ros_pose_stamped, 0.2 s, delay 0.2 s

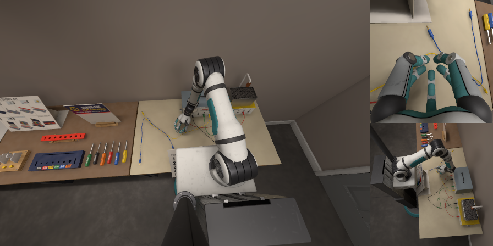R 404 202 890, -50 44 -75, 80 56 -20, 25, tips 0 -20 146, 20 -6 147, 12 16 146, -12 17 147, -20 -6 146. Base. Camera 6 183 1792, 45 -3 -89, -7 -100 0
pose: {position: {x: 0.4036, y: 0.2019, z: 0.8900}, orientation: {x: -0.463, y: -0.812, z: -0.074, w: 0.348}}
gripper: {position: 0.0252}
thumb: {thumb_x: 0.0000, thumb_y: -0.0203, thumb_z: 0.1463}
index: {index_x: 0.0197, index_y: -0.0064, index_z: 0.1467}
middle: {middle_x: 0.0122, middle_y: 0.0163, middle_z: 0.1464}
ring: {ring_x: -0.0124, ring_y: 0.0171, ring_z: 0.1467}
little: {little_x: -0.0201, little_y: -0.0061, little_z: 0.1463}
base: {forward: 0.0000, left: 0.0000, turn_left: 0.000}

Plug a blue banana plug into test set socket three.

pose: {position: {x: 0.3785, y: 0.2519, z: 0.8764}, orientation: {x: -0.267, y: -0.899, z: 0.007, w: 0.348}}
gripper: {position: 0.0258}
index: {index_x: 0.0198, index_y: -0.0064, index_z: 0.1467}
middle: {middle_x: 0.0116, middle_y: 0.0166, middle_z: 0.1469}
ring: {ring_x: -0.0126, ring_y: 0.0170, ring_z: 0.1465}
little: {little_x: -0.0198, little_y: -0.0059, little_z: 0.1462}
base: {forward: 0.0001, left: 0.0000, turn_left: 0.000}
